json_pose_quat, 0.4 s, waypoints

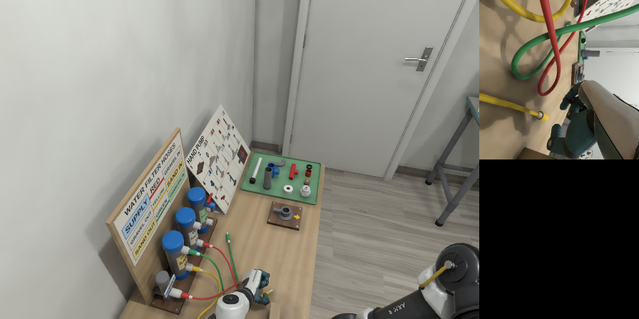R 397 -294 36, -68 -24 -69, 34 -94 0, 15, tips 17 26 106, 17 68 107, 6 44 74, -10 40 66, -21 39 59. Base. Camera 402 152 1001, 13 -73 -67, -98 -17 -1
{"arm": {"position": [0.397, -0.294, 0.036], "rotation": [0.068, 0.906, 0.157, -0.387], "gripper": 0.015, "thumb": [0.017, 0.026, 0.106], "index": [0.017, 0.068, 0.107], "middle": [0.006, 0.044, 0.074], "ring": [-0.010, 0.040, 0.066], "little": [-0.021, 0.039, 0.059]}, "base": [0.000, 0.000, 0.000]}

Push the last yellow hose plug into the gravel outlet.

{"arm": {"position": [0.392, -0.290, -0.001], "rotation": [0.058, 0.911, 0.137, -0.385], "gripper": 0.008, "thumb": [0.017, 0.031, 0.106], "index": [0.017, 0.063, 0.107], "middle": [0.006, 0.044, 0.075]}}
